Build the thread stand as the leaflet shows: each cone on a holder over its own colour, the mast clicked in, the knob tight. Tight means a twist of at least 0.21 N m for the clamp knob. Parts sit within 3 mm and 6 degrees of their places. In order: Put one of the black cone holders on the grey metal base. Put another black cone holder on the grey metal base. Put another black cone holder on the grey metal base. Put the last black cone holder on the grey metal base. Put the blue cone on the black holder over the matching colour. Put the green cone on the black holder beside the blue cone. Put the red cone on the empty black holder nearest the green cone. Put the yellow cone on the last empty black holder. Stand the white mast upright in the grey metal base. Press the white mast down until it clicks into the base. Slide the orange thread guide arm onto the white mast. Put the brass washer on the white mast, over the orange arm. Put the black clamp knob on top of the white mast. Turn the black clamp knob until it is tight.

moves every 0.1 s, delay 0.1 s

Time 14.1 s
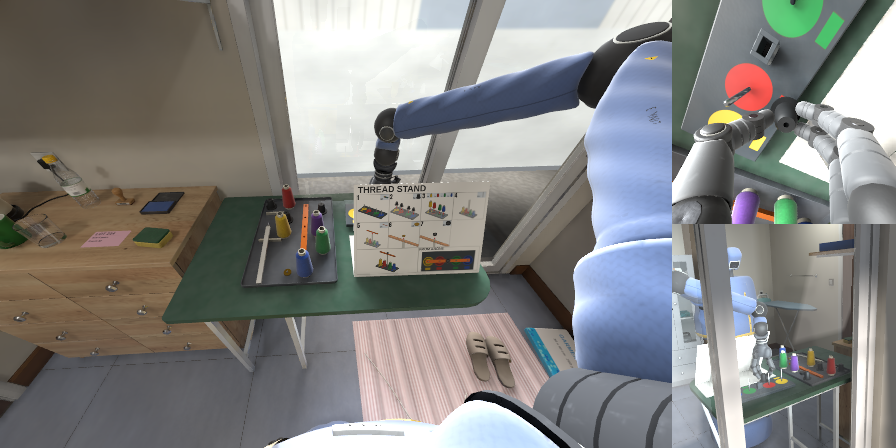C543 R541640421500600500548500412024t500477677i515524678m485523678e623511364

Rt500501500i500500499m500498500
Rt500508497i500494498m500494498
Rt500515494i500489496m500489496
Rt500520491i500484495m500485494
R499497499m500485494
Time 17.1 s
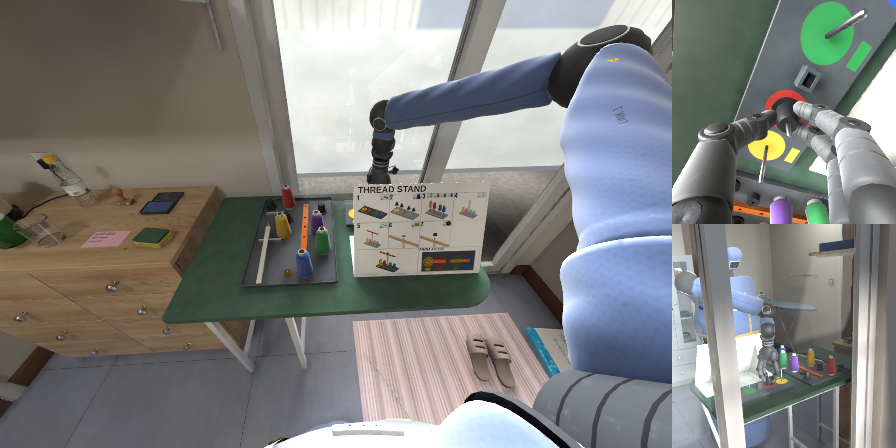C543 R541640437501600497540497408018t500481676i515521678m485521678e614513369

hold
hold
Rt500514495i500489497m500488496
Rt500505498i500496499m500496499
Rt500499500i500501500m500501500
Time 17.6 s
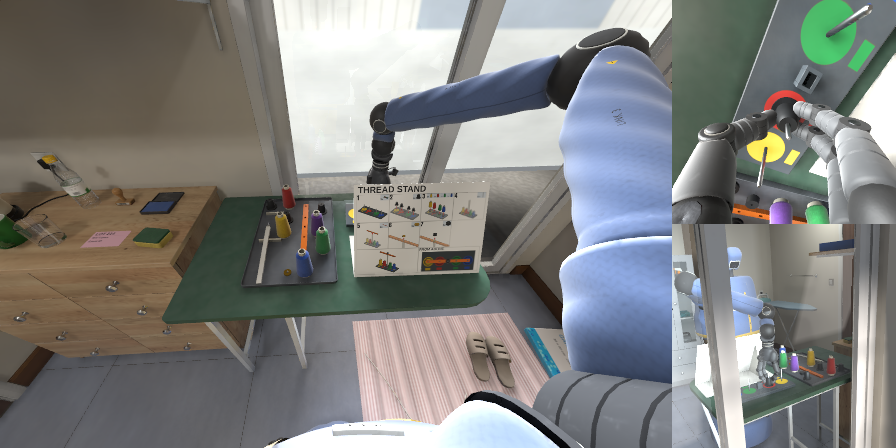C543 R541640437501600498540497408019t500480677i515521678m485522678e614513369

Rt500498500i500502500m500502500
Rt500497500i500503500m500503500
Rt500496500i500504500m500504500
Rt500487500i500512500m500511500
Rt500489500i500509500m500508500
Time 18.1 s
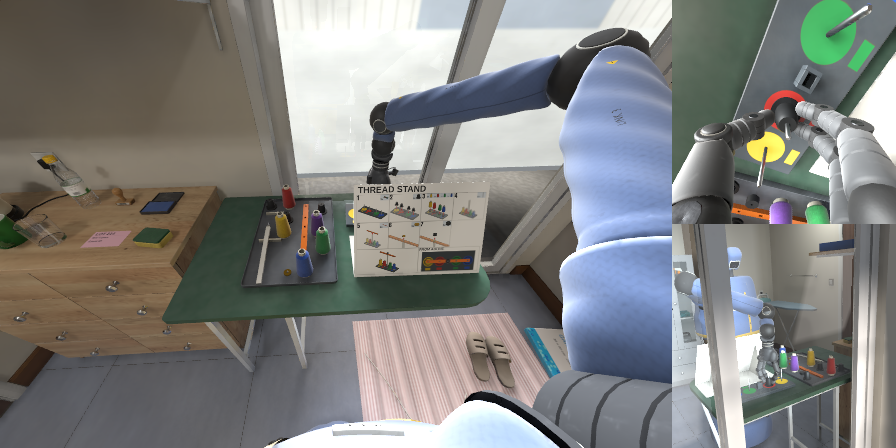C543 R541640437501600498540497408032t500473677i515527678m485527678e614513369

Ri500505500
hold
R499497499
R499489499
R498479499
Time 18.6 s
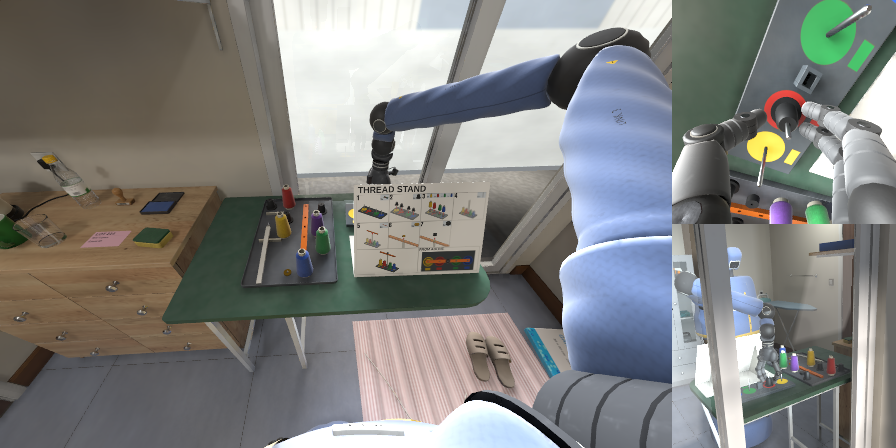C543 R541639437501600498540497408045t500466677i515533678m485533678e614512369

R493467500e494485498
R484460501500499500500e488480499
R471462503500497500500e477482504
R461472504500496500500e469488509
R453481505501496500500e463493512
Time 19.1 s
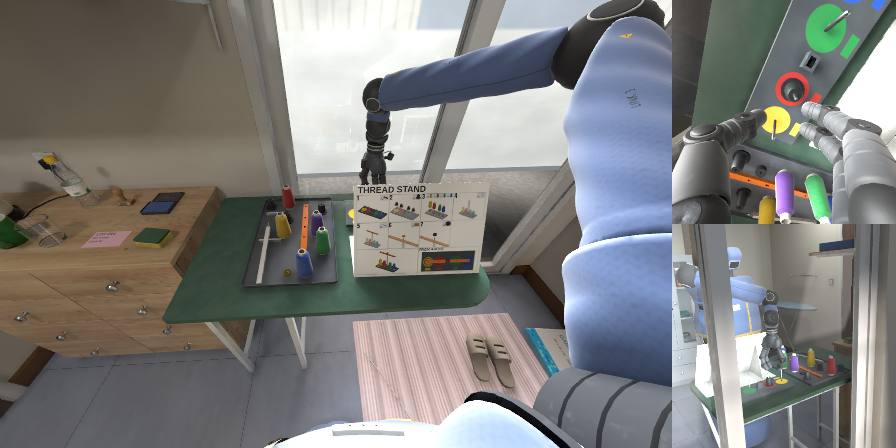C543 R530622439501600498543498410045t500466677i515533678m485533678e606503369

R451488505501496500500e460497513
R450496505501496500500e458502514
R451502506501496500500e459506514
R451508506501496501500e459510514
R452514505501496501500
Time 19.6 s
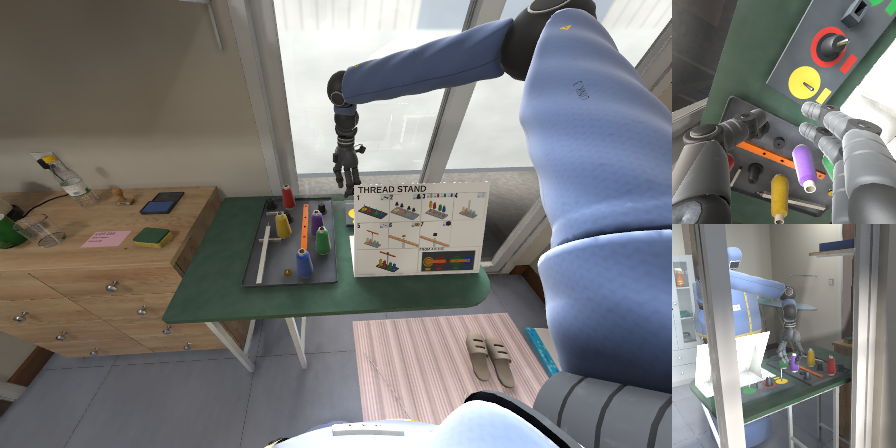C543 R504621442501600499550499413045t500466677i515533678m485533678e584502375

R455519504501496501500
R459520505501496501500
R468517503
R478511502501498500500
R488505500
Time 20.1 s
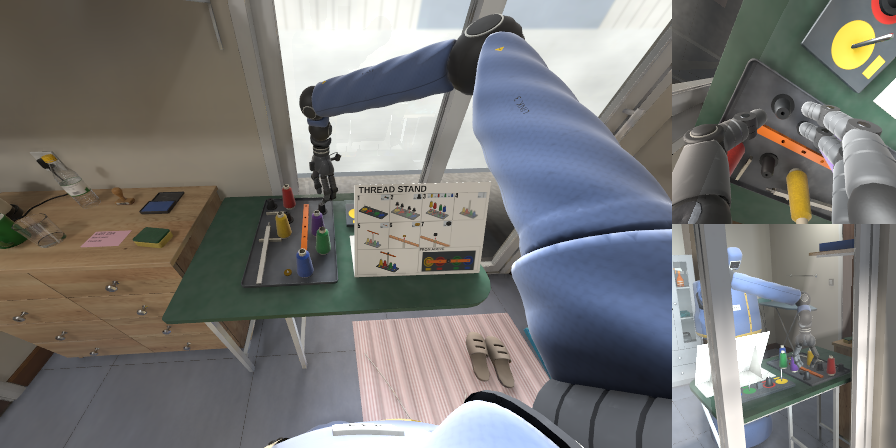C543 R485631444500600500555499416045t500466677i515533678m485533678e567510380

hold
hold
hold
hold
hold
R500506498
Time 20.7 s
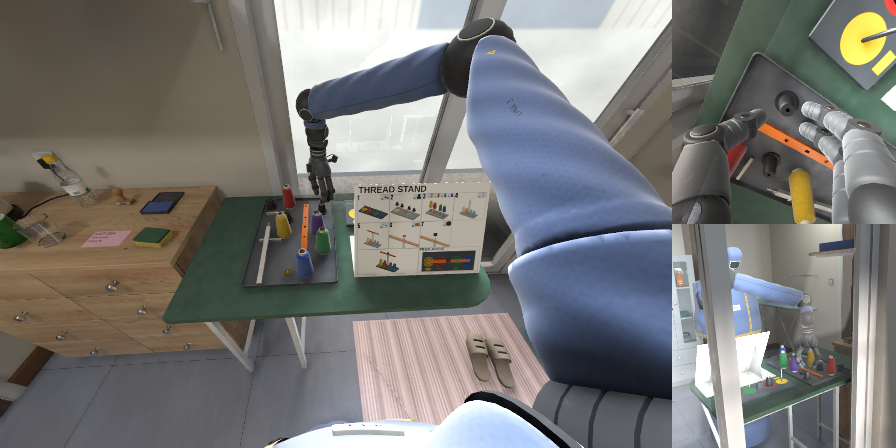C543 R484631444500600500555500417045t500466677i515533678m485533678e567510380

R500513497
R501520497
R500523498
R500521498
R499515498e496511503
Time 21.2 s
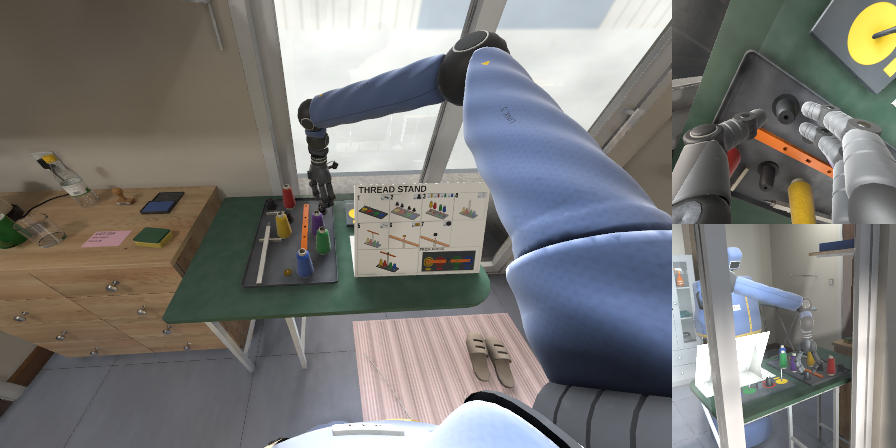C543 R485641444500600500555500417045t500466677i515533678m485533678e566516382

R500507498e497507502
Re499504501
hold
Rt500505500i500495500m500495500
R499499499m500494500
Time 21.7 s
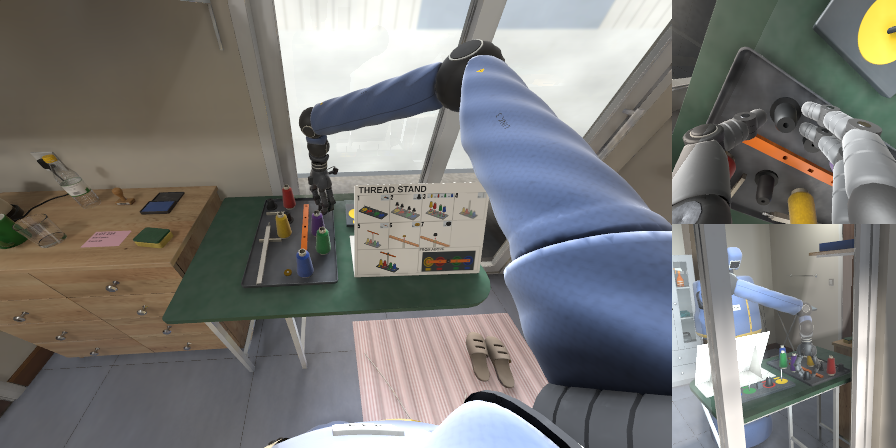C543 R485644444500600500555500417045t500466677i515532678m485533678e566517382

Rt500505500i500495500
Rt500505500i500495500m500494500
Rt500505500i500495500m500494500
Rt500505500i500495500m500494500
Rt500505500i500495500m500494500
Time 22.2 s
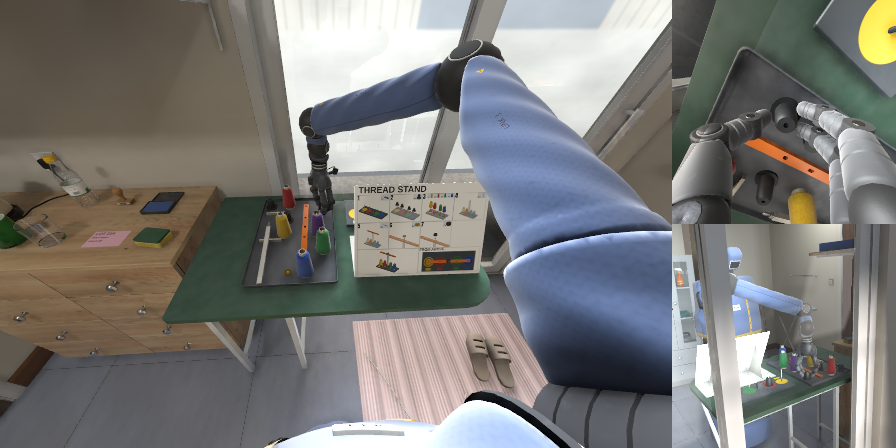C543 R485644444500600500555500417028t500474677i515525678m485524678e566517382

Rt500505500i500495500m500494500
Rt500501500i500495500m500499500
Ri500494500
Rt500508497i500495498m500493497
Rt500516494i500491496m500487495
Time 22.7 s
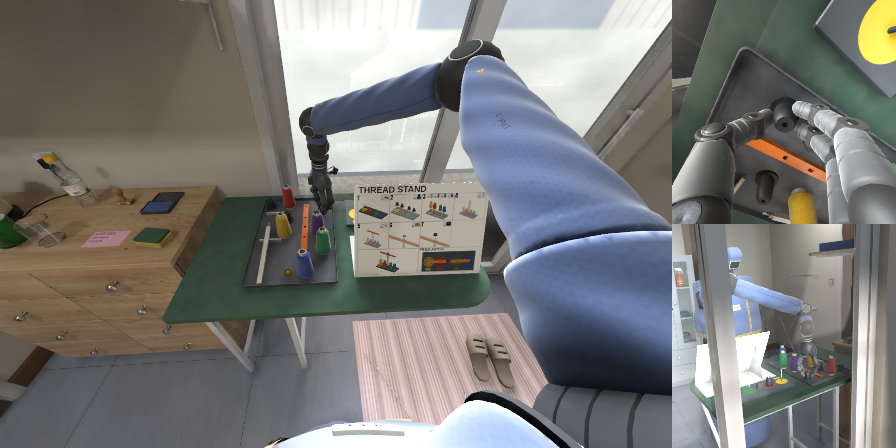C543 R485644444500600500555500417022t500476677i515519679m485521679e566517382

R500497499t500517494
R501488499i500491496
R504476499t500514495
R514464497i500490496
R526459496
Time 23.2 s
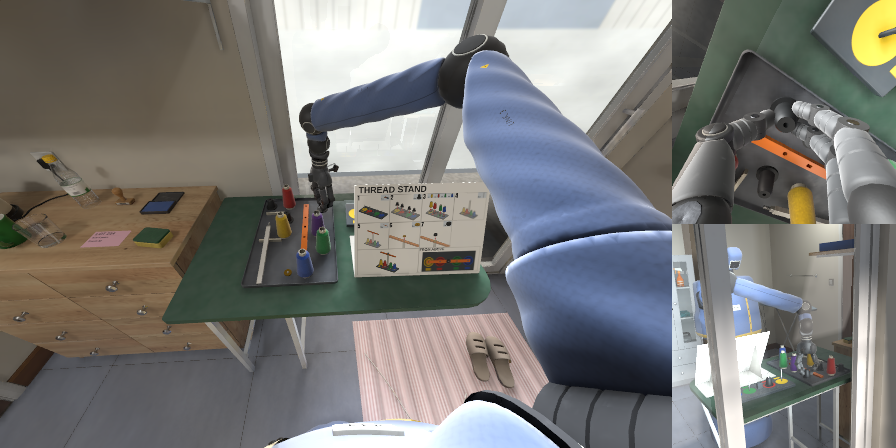C543 R486638443500600500555500417019t500478676i515520678m485520678e570512380

R537460497t500515494i500489496m500487496e531475488
R543465496t500516494i500488496m500486496
R547471496t500518493i500486495m500485495
R549476496t500519492m500484494
R551481495t500517494i500487496m500486495
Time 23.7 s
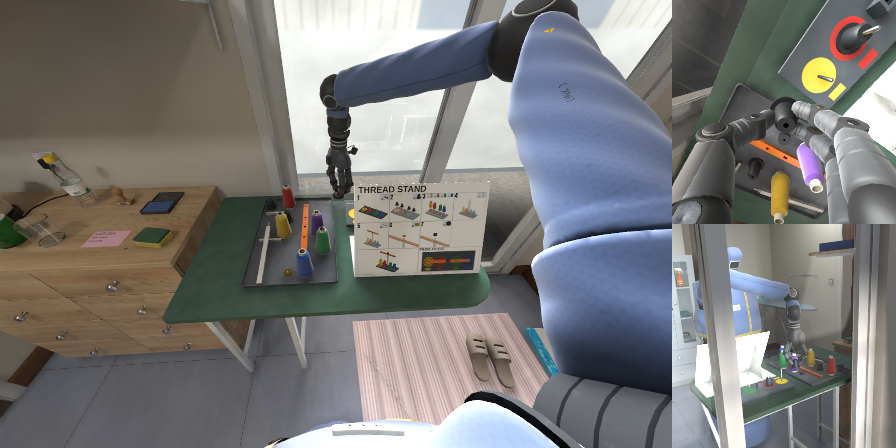C543 R508620442500600501555501417019t500479676i515519678m485519678e591501373

R552485495t500515494i500489496m500487495
R554491495t500513495i500490497m500489496e539497485
R554495495e537498484
R554497495e537501484
R554498495t500514495i500489496m500488496e536503484
